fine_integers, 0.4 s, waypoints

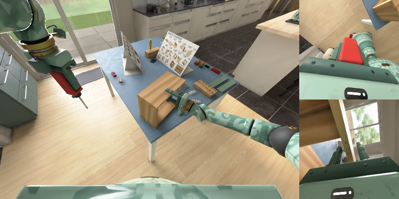R 554 -103 233, 64 77 0, 0 0 100, 45. L 404 280 445, 1 0 -100, -28 -96 -1, 42. Base. Head 0 50. Camera 109 0 712, 64 0 -77, 0 -100 0
55351,-10283,23313,6603,18204,18160,4535,40362,27999,44519,-31040,4460,-79,4177,0,0,0,-14,8737

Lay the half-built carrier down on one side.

56203,-9208,23322,6624,18208,18137,4535,40317,27965,44636,-31042,4460,-86,3182,-2,-2,0,-20,8737
